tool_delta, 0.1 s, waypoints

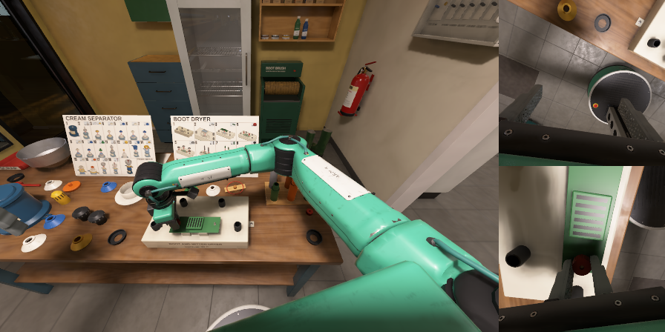R -247 516 289, 0 100 1, 30 1 -95, 25. L -500 302 140, 0 100 0, 97 0 26, 110. Base. Head -15 42. Camera 618, 0 67 74, 100 0 0

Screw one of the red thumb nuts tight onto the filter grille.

R499500500500500534490 L500500500500500500500 B501500500 E504500
